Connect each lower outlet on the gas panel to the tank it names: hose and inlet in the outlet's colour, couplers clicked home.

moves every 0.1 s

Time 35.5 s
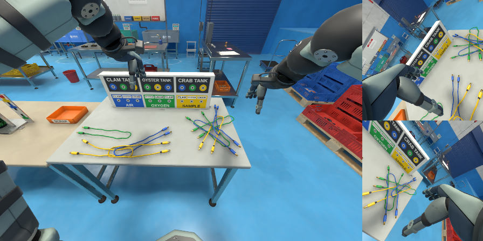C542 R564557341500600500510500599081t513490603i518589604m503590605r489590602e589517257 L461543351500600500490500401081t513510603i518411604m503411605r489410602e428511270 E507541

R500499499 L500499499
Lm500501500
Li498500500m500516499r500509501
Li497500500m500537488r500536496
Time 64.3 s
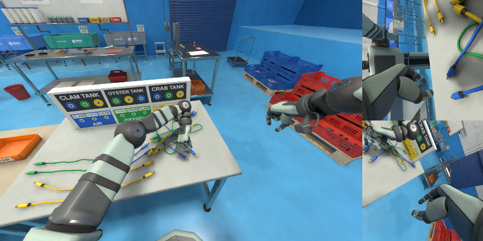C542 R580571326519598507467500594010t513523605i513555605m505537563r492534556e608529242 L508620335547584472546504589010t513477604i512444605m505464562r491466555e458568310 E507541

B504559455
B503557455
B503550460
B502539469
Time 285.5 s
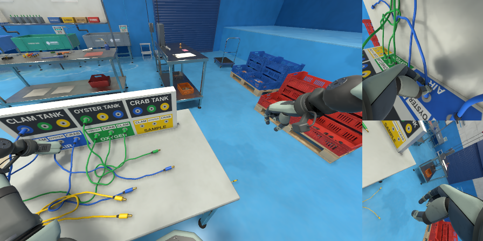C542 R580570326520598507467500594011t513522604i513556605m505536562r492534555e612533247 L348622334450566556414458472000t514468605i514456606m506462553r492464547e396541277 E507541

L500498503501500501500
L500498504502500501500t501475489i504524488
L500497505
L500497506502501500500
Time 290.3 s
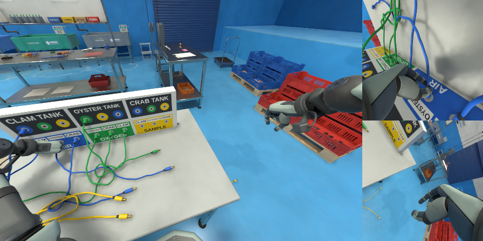C542 R580570326520598507467500594011t513522604i513556605m505536562r492534555e613533247 L348621334450565558413459472001t513471605i513452606m506464562r492466555e396540277 E507541

Lt500499500i500504499
Lt501492497i502510496m500500499r500500499
Lt501484493i503517492m500500497r500500497
Lt502478490i504522489
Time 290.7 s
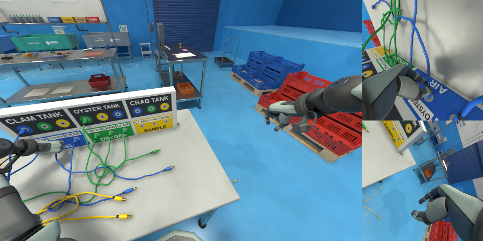C542 R580570326520598507467500594011t513522604i513556605m505536562r492534555e613533247 L348621334450565558413459472000t513470604i515454606m506464561r492466554e396540277 E507541

Lt502479491i503523489m500500497
Lm500500497r500500498
Lr500500498
Lt502483493i503519491m500500497r500500498
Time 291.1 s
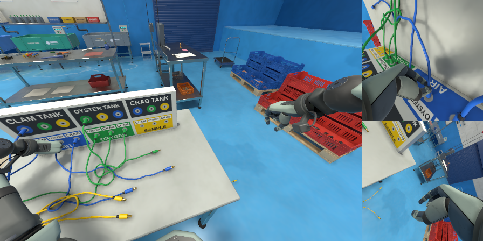C542 R580570326520598507467500594011t513522604i513556605m505536562r492534555e613533247 L348621334450565558413459472000t512469604i514455606m506464556r492466551e396540277 E507541

Lt502489497i502513495r500500498
Lt502491497i502511496m500500497r500500498
Lt501492498i501509497m500500499
L501499498t501498499i500502498m500500503r500500502
L501499497t500499500i499498499m500500507r500501505
Lt500504500i498493499m500500507
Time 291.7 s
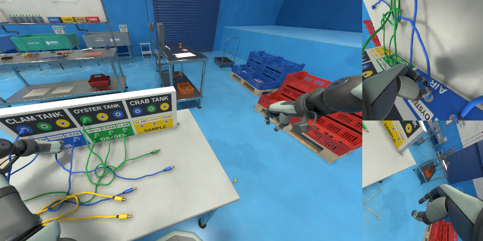C542 R580570326520598507467500594011t513522604i513556605m505536562r492534555e613533247 L348621334450565558413459472000t512471604i514452605m506464559r492466553e396540277 E507541

Lt500508500i498489499r500500504
Lt501509500i499489500
Lt501506500i500494500
Lt500502500
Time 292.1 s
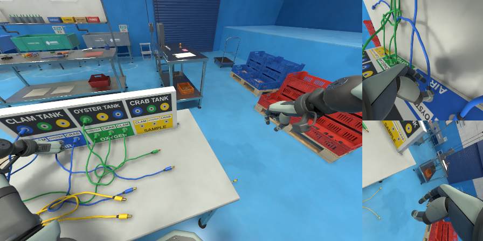C542 R580570326520598507467500594011t513522604i513556605m505536562r492534555e613533247 L348621334450565558413459472014t513479604i513442605m506464562r492466555e396540277 E507541

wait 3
L500500499
L500502500
L500503500
L500503500
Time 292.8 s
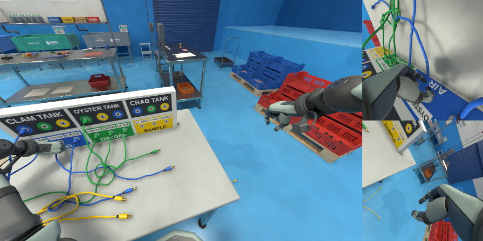C542 R580570326520598507467500594011t513522604i513556605m505536562r492534555e613533247 L348622334450565558413459472014t512479604i513442605m506464562r492466555e396541277 E507541

hold
hold
Lt500498500
Lt500494500i500503500
hold
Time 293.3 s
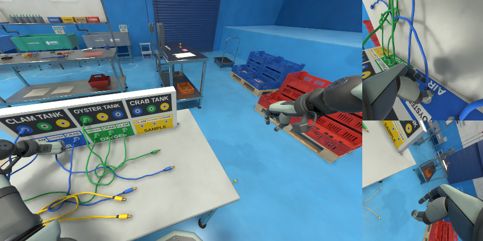C542 R580570326520598507467500594011t513522604i513556605m505536562r492534555e613533247 L348622334450565558413459472011t512477604i513443605m506464562r492466555e396541277 E507541

Lt500495500i500503500
Lt500496500i500503500
Lt500496500i500503500
Lt500501500i500503500
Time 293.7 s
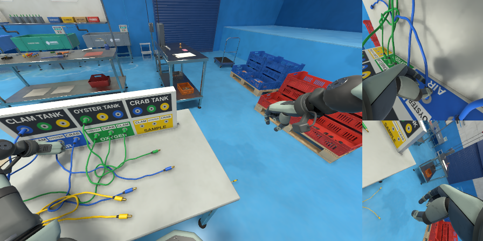C542 R580570326520598507467500594011t513522604i513556605m505536562r492534555e613533247 L348622334450565558413459472005t513472605i513447605m506464562r492466555e396541277 E507541

Li500504501
hold
Li500505500
Li501507500
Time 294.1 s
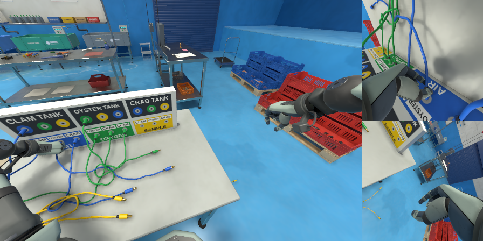C542 R580570326520598507467500594011t513522604i513556605m505536562r492534555e613533247 L348622334450565558413459472004t513474605i513451606m506464562r492466555e396541277 E507541

Li501507499
Lt500497499i500504499
Lt501489497i502509496m500500499r500500499
Lt501486496i502511495m500500497r500500497
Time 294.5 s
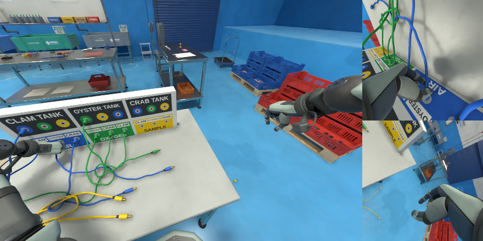C542 R580570326520598507467500594011t513522604i513556605m505536562r492534555e613533247 L348622334450565558413459472000t513472604i514456605m506464562r492466555e396541277 E507541

Lt501490497i502509496
Lm500500497
Lt501491497m500500497r500500498
Lr500500498
hold
Lt501490497i501510496m500500497r500500498
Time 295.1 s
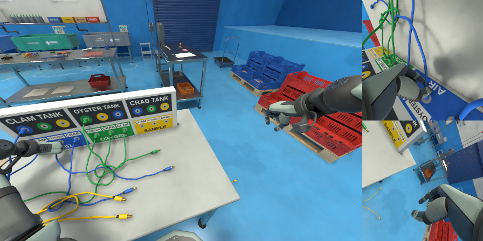C542 R580570326520598507467500594011t513522604i513556605m505536562r492534555e613533247 L348622334450565558413459472000t513471604i515456605m506463555r492466550e396541277 E507541

hold
Lt500494498i500505498m499500500r499500500
L501499498t500497500i499499500m500500505r500500503
Lt500504500i499491500m500500505r500501505
L501498498t500508501i499487500r500500505
Lt500509500i499488500m500500502
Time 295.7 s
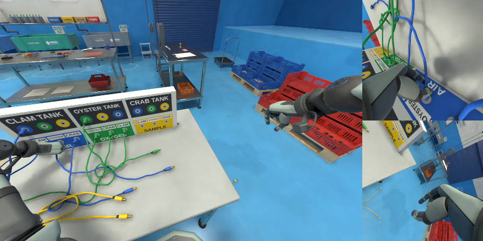C542 R580570326520598507467500594011t513522604i513556605m505536562r492534555e613533247 L348622334450565558413459472006t513474604i513449605m506464559r492467554e396541277 E507541

L501499499500500500500t500505500i499494500m500500502
hold
Lm500500502
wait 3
L501498499
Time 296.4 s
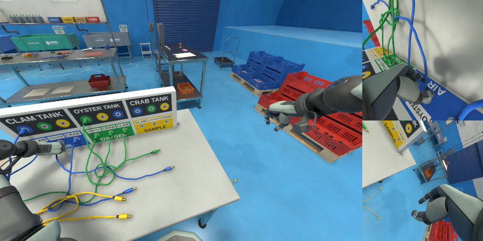C542 R580570326520598507467500594011t513522604i513556605m505536562r492534555e613533247 L348623334450565558413459472014t513479604i513442605m506464562r491466555e396541277 E507541

L501497500
L501497500
L501497500
Lt500499500i500501500
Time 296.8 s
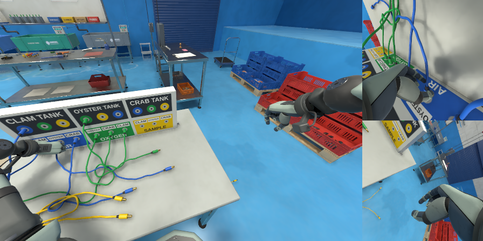C542 R580570326520598507467500594011t513522604i513556605m505536562r492534555e613533247 L348622334450565558413459472014t513479604i513442605m506464562r491466555e396541277 E507541

Lt500495500i500504500
L501499499
Lt500496500i500504500
Lt500496500i500504500
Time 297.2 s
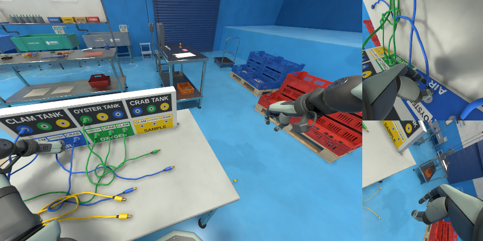C542 R580570326520598507467500594011t513522604i513556605m505536562r492534555e613533247 L348622334450565558413459472007t513475604i513446605m506464562r491466555e396541277 E507541

Li501504500
Lt500496500i501505500
Lt499500500i501505500
Lt500501500i500504500
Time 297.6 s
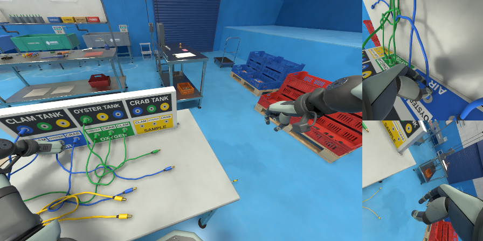C542 R580570326520598507467500594011t513522604i513556605m505536562r492534555e613533247 L348622334450565558413459472002t513472605i514451605m506464562r491466555e396541277 E507541

Li500505500
Lt500499500i500502500
Lt500491498i501507497m500500499r500500499
Lt501487496i502511495m500500497r500500497
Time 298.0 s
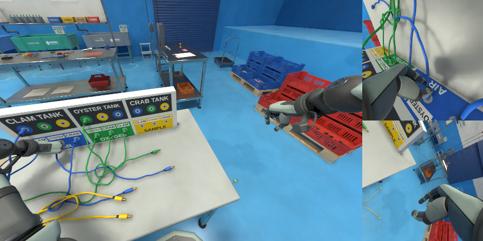C542 R580570326520598507467500594011t513522604i513556605m505536562r492534555e613533247 L348622334450565558413459472000t513472604i514454605m506464562r491466555e396541277 E507541

Lt501490497i502508496
Lt501489497i502509497m500500497
Li502510497m500500497r500500498
Li501511496r500500498
Lt501488496m500500497r500500498
Li502512495r500500498
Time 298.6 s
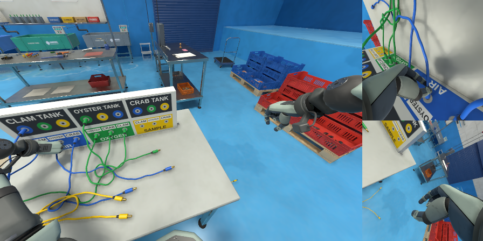C542 R580570326520598507467500594011t513522604i513556605m505536562r492534555e613533247 L348622334450565558413459472000t513471604i514454605m506463556r491466551e396541277 E507541

Lt502484495i503515494m500500497r500500498
L500499500t502477490i504521489r500499498
L500499500501500500500t502476489i502523487m500499498r500499498
L500499501502501501500t502474488i501525486
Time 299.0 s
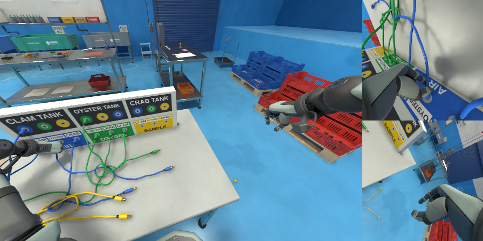C542 R580570326520598507467500594011t513522604i513556605m505536562r492534555e613533247 L348622334450565558413459471000t513470604i515455605m506463554r491465548e396541277 E507541

L500498503502501501500t503472486i504527484m500499499r500499499
L500497506t504469483i506530481r500499499
L499497509t505466481i507533478
L499497512t505465479i507534476
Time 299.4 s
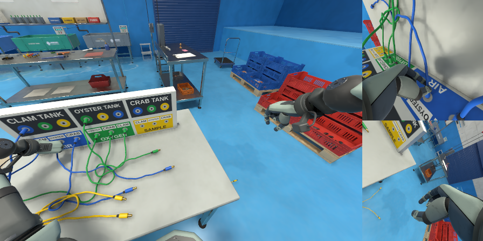C541 R580570326520598507467500594011t513522604i513556605m505536562r492534555e612533248 L348622336450564558413459471000t514469604i514455605m506462553r491464547e395542278 E507541

L499497514502501501500
L499497516i507535476
L498497518
hold
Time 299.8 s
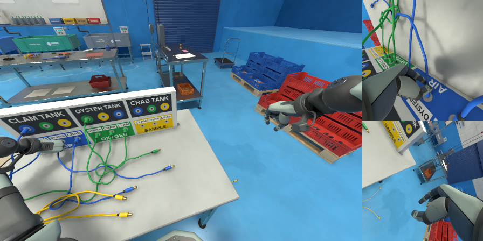C541 R580570327520598507467500594011t513522604i513556605m505536562r492534555e612533249 L347622338450565558413459471000t516469604i515455605m506462553r491464547e395543280 E507541

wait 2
L499498514t502466480
L499498511t500474487i504526485m500501502r500500502
L499498508t498492497i501506496m500500505r500502505
L499499505t497506500i499491500m500501508r500501505
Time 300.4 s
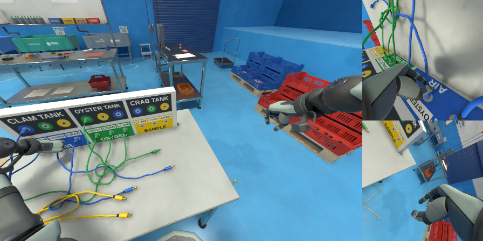C541 R580570327520598507467500594011t513522604i513556605m505536562r492534555e612533248 L348622337450564559413459471000t516470604i515455605m506463555r491465549e395542279 E507541

L499499502t496508500i498489500m500501507r500501505
L500499500t495503501i497494501r500501504
L500499499t494505501i498495501
Lt496506500i499496500
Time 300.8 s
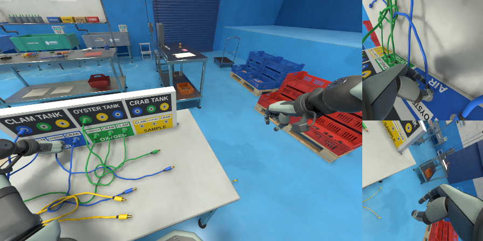C542 R580570326520598506467500594011t513522604i513556605m505536562r492534555e613533247 L348622336450563560414459471009t512476605i513446605m506464562r491466555e395542277 E507541

Li500497500
Lt500502500
L501499498t501499500
Lt502498500
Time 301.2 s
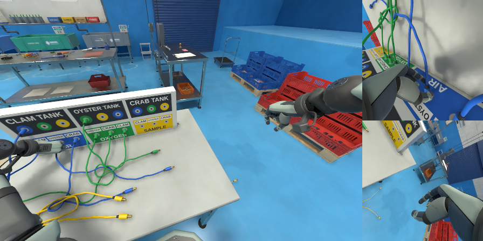C542 R580570326520598507467500594011t513522604i513556605m505536562r492534555e613533247 L348622335450563560413459471014t511480604i513443605m506464562r491467555e395542277 E507541

hold
hold
L501498498499499499500
L502498497
L502498497498499500500
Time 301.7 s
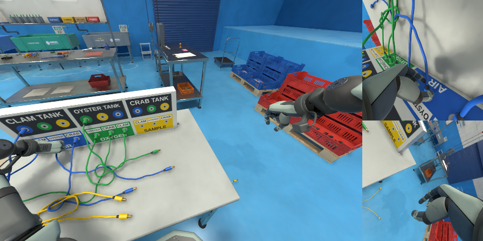C542 R580570326520598507467500594011t513522604i513556605m505536562r492534555e613533247 L348622335450564559413459471013t512479604i513443605m506464562r491467555e395541277 E507541

L502498497
L502499498499500499500
hold
L500499499500500500500
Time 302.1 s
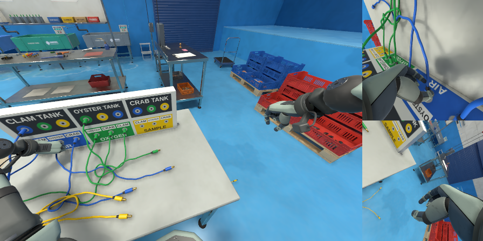C542 R580570326520598507467500594011t513522604i513556605m505536562r492534555e612533247 L348622334451565557413460471013t512479604i513443605m506464562r491467555e396541277 E507541

Lt500498500i500502500
Lt500495500i500505500
Li500505500
Lt500496500i500505500
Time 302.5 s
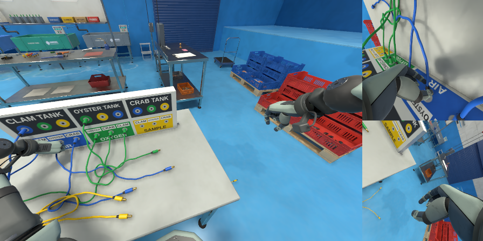C542 R580570326520598507467500594011t513522604i513556605m505536562r492534555e613533247 L348621334450565557413459471008t513475604i513447605m506464562r491467555e396541277 E507541

Lt500496500i501506500
Lt500496500i501506500
Lt500496500i501506500
Lt500495500i501506500
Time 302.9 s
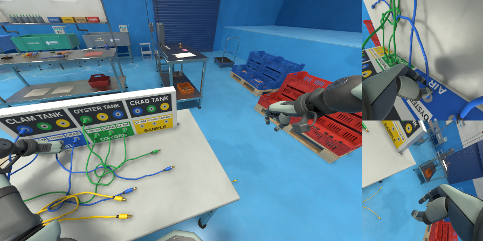C542 R580570326520598507467500594011t513522604i513556605m505536562r492534555e613533247 L348621334450565557413459471001t513472605i514452606m506464562r491467555e396541277 E507541

Lt500496499i500505498
Lt501488495i502513494m500500498r500499498
Lt502478491i504523490m500500497r500500497
Lt502476490i504524489
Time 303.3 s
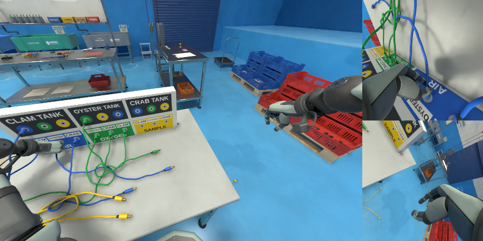C542 R580570326520598507467500594011t513522604i513556605m505536562r492534555e613533247 L348622334450565557413459471000t513470604i514454606m506464560r491466553e396541277 E507541

Lt502477491m500500497r500500498
Li504523489m500500497r500500498
Lr500500498
Lm500500497r500500498
hold
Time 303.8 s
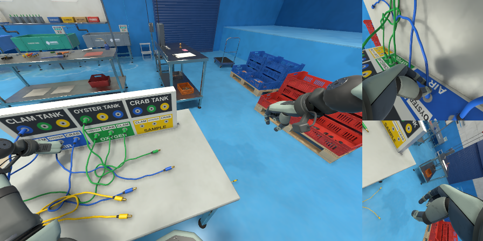C542 R580570326520598507467500594011t513522604i513556605m505536562r492534555e613533247 L348622334450565557413459471000t513470605i514454606m506464556r491466550e396541277 E507541

Lt503474488i505527486m500500498r500499498
L500499500501501500500t505464480i508536476m500499498
L500499500503501501500t505463478i508537474
L499498501504501502500r500499499
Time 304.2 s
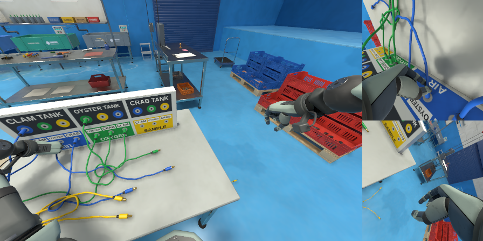C542 R580570326520598507467500594011t513522604i513556605m505536562r492534555e612533247 L348622334450563559413459471000t513469604i514455606m506463553r491465548e395541277 E507541

L498498502504502502500m500499499r500499499
L498498505503502501500
L498498509
L499497512502500501500
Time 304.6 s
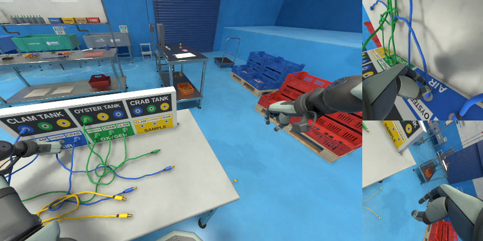C541 R580570326520598507467500594011t513522604i513556605m505536562r492534555e612533248 L347621336451562561413459472000t513468604i514454606m506462553r491464547e394542277 E507541

L498497515
L498497516
L498497517
L499499515
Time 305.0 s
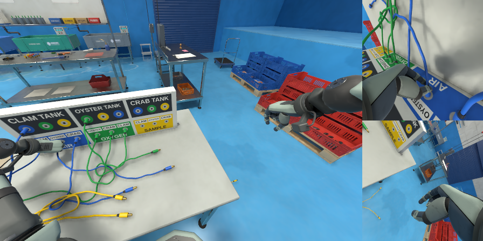C541 R580570327520598507467500594011t513522604i513556605m505536562r492534555e612533248 L347621338450562561413459471000t515469604i515455606m506462553r491464547e394543279 E507541

L500497514
L499497514
L498497514
hold
L498498514
L498499514
L499499514
hold
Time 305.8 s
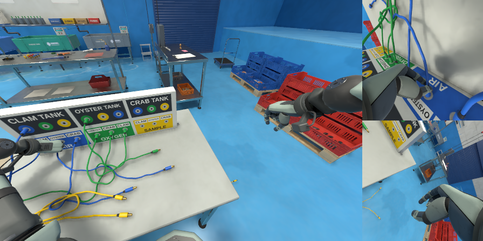C541 R580570327520598507467500594011t513522604i513556605m505536562r492534555e612533249 L347622338450562561414459471000t515470605i515455606m506462553r491464547e394543279 E507541

L499498514
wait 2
E509500
E532500
E564500
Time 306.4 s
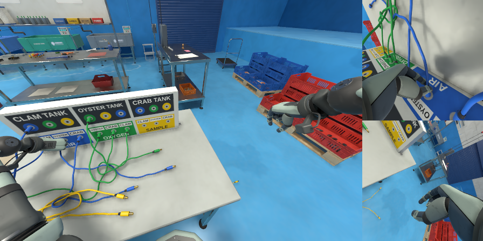C541 R583570324520598506471500596011t513522604i513556605m505536562r492534555e613533244 L351621344453562563412459474000t515470605i515455606m506462553r491464547e396543283 E509541

E589500
E597500
E582500
hold
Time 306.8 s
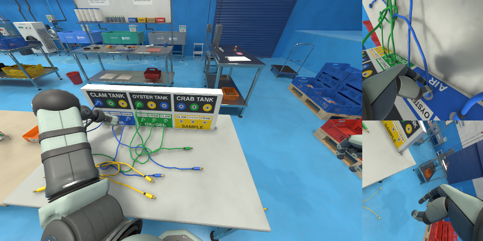C541 R613570287521598499508500600011t513522604i513556605m505536562r492534555e611533203 L404621390479562576409459508000t515470605i515455606m506462553r491464547e423543317 E530541

hold
hold
hold
hold
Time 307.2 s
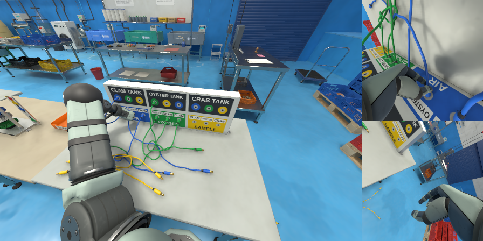C541 R617570278521598497516500599011t513522604i513556605m505536562r492534555e609533193 L417621398485562577410459515000t515470605i515455606m506462553r491464547e431543323 E535541

hold
hold
L503498506t503463479i506536475
L500498500t501475488i504524487m500501503r500500502
L500499500t499495497i500503497m500502506r500502505
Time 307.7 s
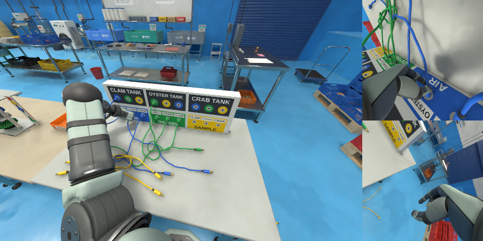C542 R617570277521598496516500599011t513522604i513556605m505536562r492534555e608533192 L417621396486561578410459515000t514470605i514455606m506463554r491465548e431542321 E535541

Lt498506500i498490500m500500505r500502506
Lt498507500i498488500m500501506r500501506
Lt498507500i498488500m500500502
L500496499t498506500i499494500m500500502
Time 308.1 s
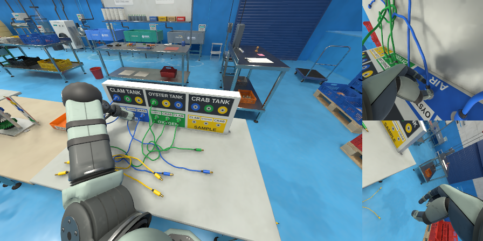C542 R617570277521598496516500599011t513522604i513556605m505536562r492534555e608533192 L417621396486560579410459515011t513477604i513443605m506464560r491466555e430542321 E535541

L499492498500501500500t499502500i500499500m499500502
L499484498499502499500t500499500
L499475498499503499500i500502500
L499463498498506499500
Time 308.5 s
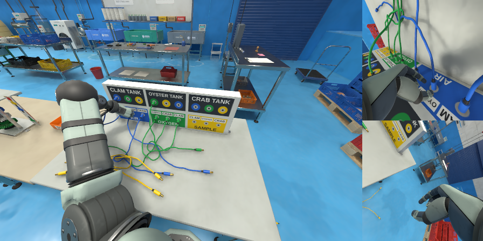C542 R617570277521598496516500599011t513522604i513556605m505536562r492534555e608533191 L417613396490562578410460519011t512478604i513444605m505464562r491466555e429540319 E535541

L500454498497508499500
L504452495496510498500
L509453490495511497500
L516459484495511498500e486491485
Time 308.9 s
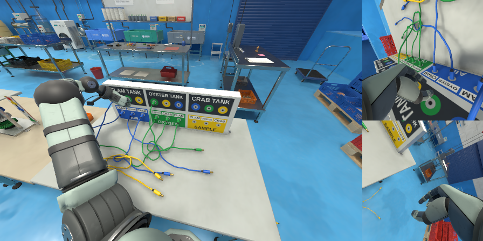C542 R617570277521598496516500599011t513522604i513556605m505536562r492534555e608533191 L420594393503567574413465535011t512477604i513444605m505464562r491466555e423538314 E535541

L524465479495512498500e495484483
L534473472495512498500e506475484
L539481467495512499500e515471485
L542487465495512499500e521472486
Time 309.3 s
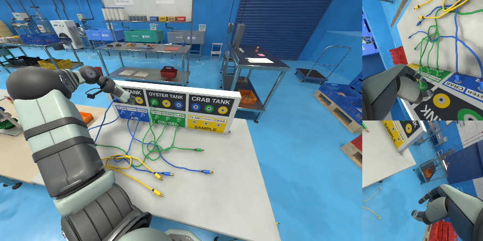C542 R617570277521598496516500599011t513522604i513556605m505536562r492534555e608533192 L435584382517572568420470552011t512477604i513444605m505464562r491466555e425528307 E535541

L544491464495512499500e520474485
L544495464494512499500e522476486
L545497463494513499500e526480489
L545500463494513500500e529483491
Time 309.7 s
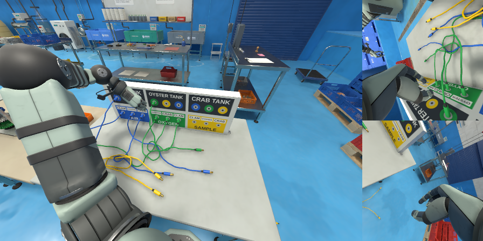C542 R617570277521598496516500599011t513522604i513556605m505536562r492534555e608533192 L455582367529576557431476568011t512477604i513444605m505464562r491466555e435517301 E535541

L545503463494512500500e524484488
L545504464494512500500e523486488
L544506464495512501500e526489491
L542508465495512501500e529492495
